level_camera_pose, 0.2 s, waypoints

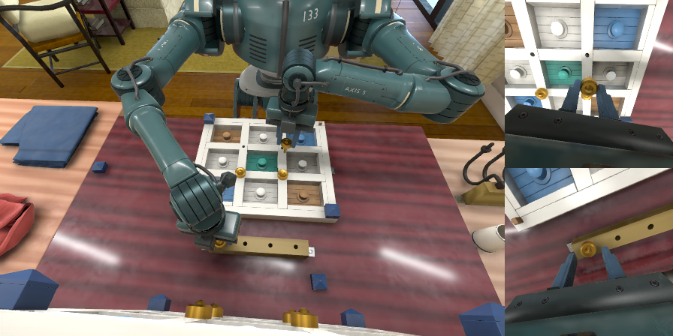R -88 515 144, 1 100 1, 98 -1 -19, 45. L 83 474 388, 0 100 -1, 96 0 -28, 29. Base. Camera 599, -2 84 54, 100 2 0
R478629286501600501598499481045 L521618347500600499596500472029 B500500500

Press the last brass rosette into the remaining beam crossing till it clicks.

R478629286501600500598499481045 L520621356500600500596500473000
